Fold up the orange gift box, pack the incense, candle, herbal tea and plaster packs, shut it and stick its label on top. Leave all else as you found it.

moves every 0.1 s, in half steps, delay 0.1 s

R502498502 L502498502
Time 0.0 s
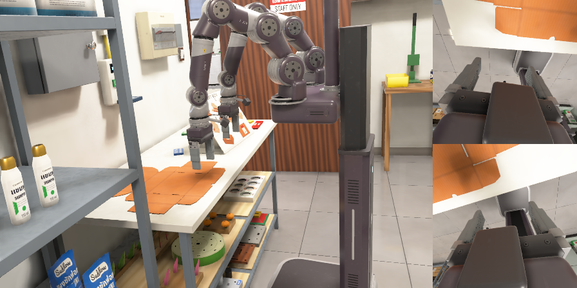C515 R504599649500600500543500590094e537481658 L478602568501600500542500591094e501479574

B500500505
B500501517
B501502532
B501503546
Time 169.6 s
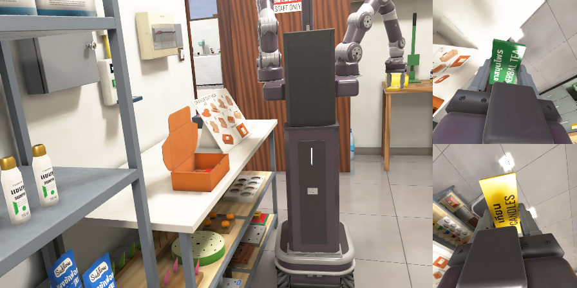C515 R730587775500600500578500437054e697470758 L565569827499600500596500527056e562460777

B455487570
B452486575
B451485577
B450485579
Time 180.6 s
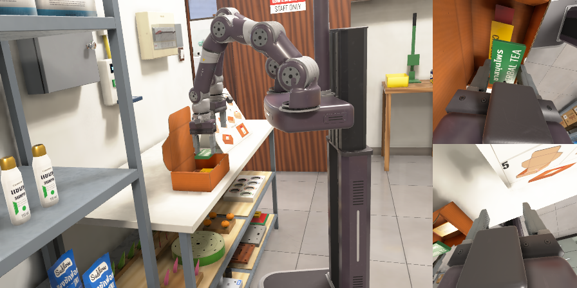C515 R491604703500600498558501581071e512481688 L477610622501600499595499469056e507493599

L500502502502500500500
hold
hold
hold
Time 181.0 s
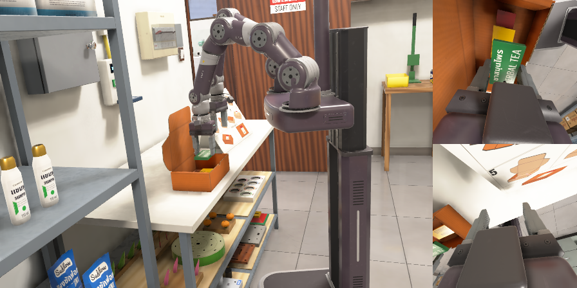C515 R492604705500600500558500581071e513482690 L477611623500600500595500469056e507495601

hold
hold
R502496496 L502498496
hold
hold
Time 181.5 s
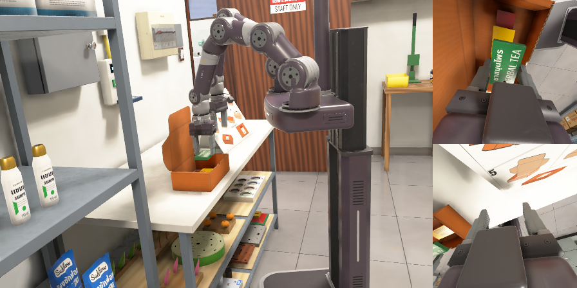C515 R492604705500600500558500581071e513482690 L477611623500600500595500469056e507494600

hold
L488516503
L476534507
L480548505
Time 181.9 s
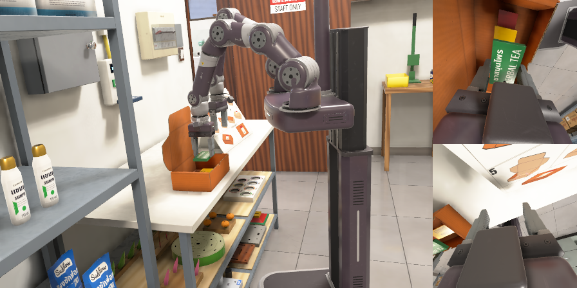C515 R492604705500600500558500581071e513482690 L476612623500600500595499469056e506496601

L488556503
L496554500
L500544498
L502532498
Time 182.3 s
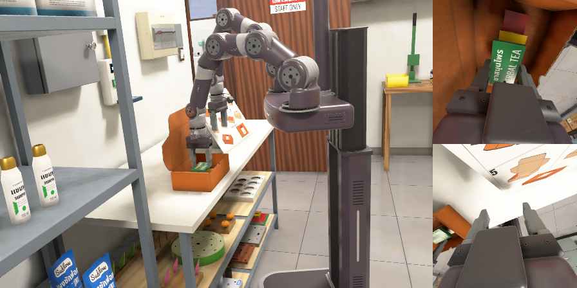C515 R492604705500600500558500581071e513482690 L472625624501600499595499469056e501507603

L502520498500500502517
L502510498
hold
hold
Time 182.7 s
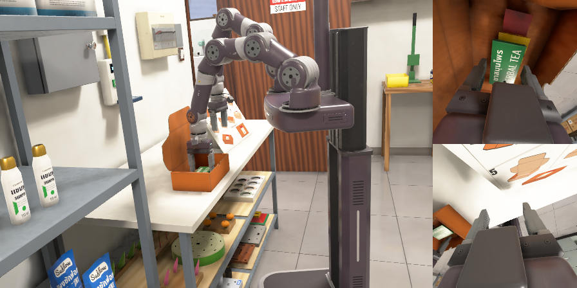C515 R492604705500600500558500581071e513482690 L472630624500600499595500469073e500511604

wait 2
R491484486502492502517 L502474498
R479466473502476504500 L504448498
R462452466506446504500 L508426490502490502500
R448448462510418502500 L511416479502478504500
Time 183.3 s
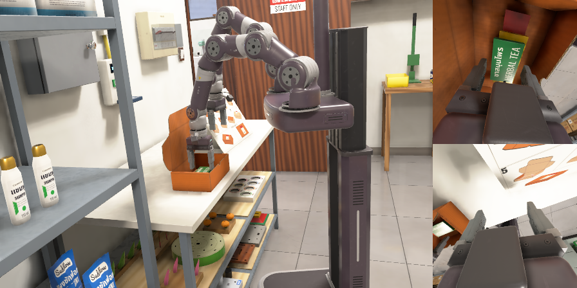C515 R489601702499600501551500586088e513479687 L472624624500600500595500469073e501507603

R433452469514406499500 L524420459502464502500
R423462479516406499500 L537432440500450498500
R415472490518412499500 L541442428498442494500
R412480500520416497500 L539450420496440494500
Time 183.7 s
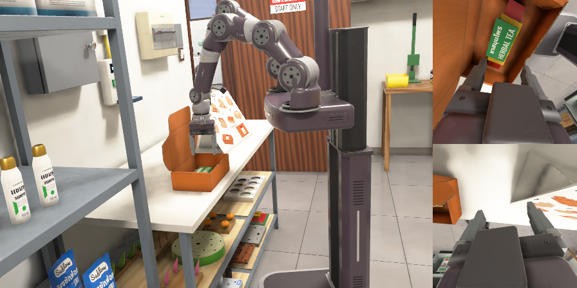C515 R475591696496599510486490599088e512475676 L477607616498600501600502495073e508490596

R410488512520420495500 L532456412496434494500
R413500522522426493500 L524464407496428494500
R417512536524432491500 L512474401496424496500
R426520547525436487500 L500486398498422496500
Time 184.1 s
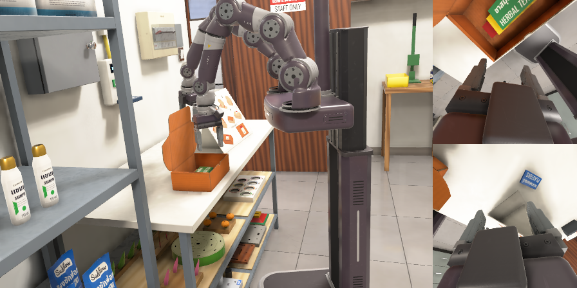C515 R455589698491597520431479570088e504480673 L484598598501600499590499543073e512479584

R438528557527440483500 L486500401498420498500
R451538564527442481500 L474512401496418498500
R465544572525446477500 L466520405496418500500
R477546577525450475500 L460524408498418502500
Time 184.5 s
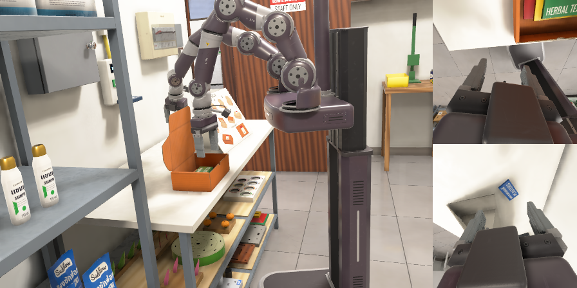C515 R441595709491594534405482525088e494494675 L481597577504600500550498587073e510478571

R487548579525462477500 L458526408498422506500
R497550578521474481500 L460524410496428508500
R503542562514486489500 L471516427496456506500
R504528542 L484508449498484502500
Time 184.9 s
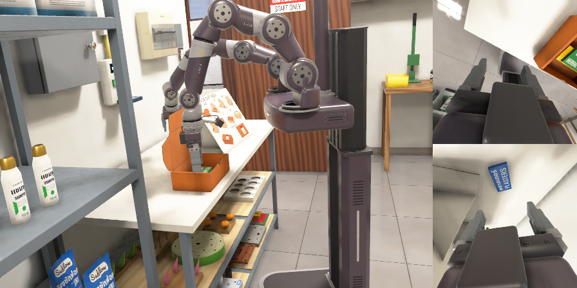C515 R437606726496588547400499493088e489510681 L472603557501600501494500600073e503483558

R505514522 L493504470
hold
hold
R502498500
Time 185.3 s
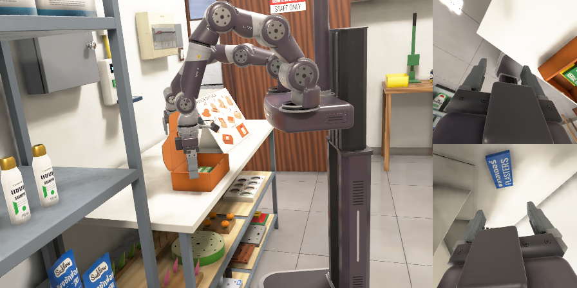C515 R437610732496587549400501491088e488515684 L469604550500600500487500599073e502485554

R502502500
R500522498
R500546494500498502493
R500566492
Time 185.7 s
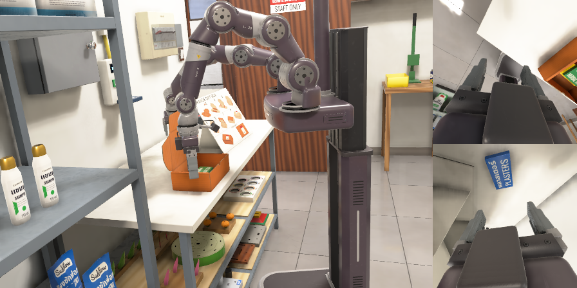C515 R437611732496587550400500491088e488517684 L469604550500600500487500599073e502485554

R500576494500498500488
R500572496
R502560496
R502542496
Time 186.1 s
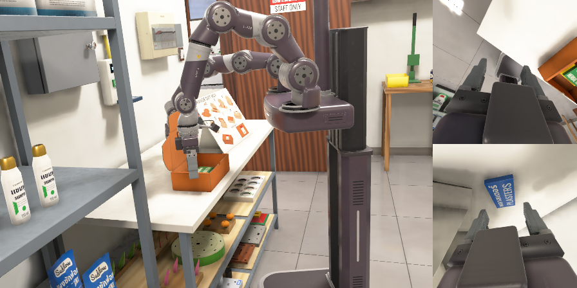C515 R436628731496587549400501490074e487531684 L469604550500600500487500599073e502485554

R502528498
R502512498
hold
hold
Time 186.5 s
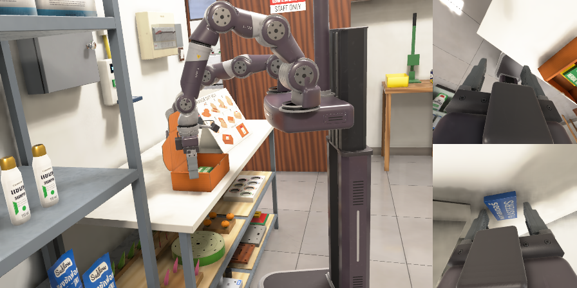C515 R436635730496587549400501490074e487538684 L469604550500600500487500599073e502485554

R502498500500498500460
R502498500500498500460
R504498500500500500460
R504498498500500500490
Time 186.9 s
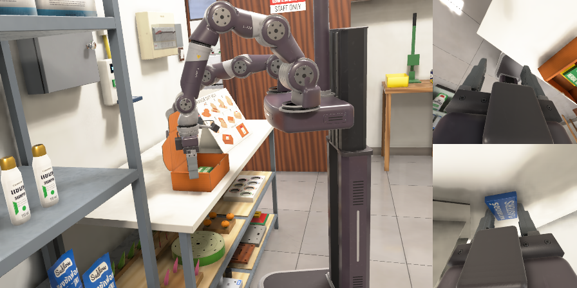C515 R436635731495587549401500489048e487538684 L469604550500600500487500599073e502485554

R504498498500500500490
R502498500500500500490
R502498500
hold
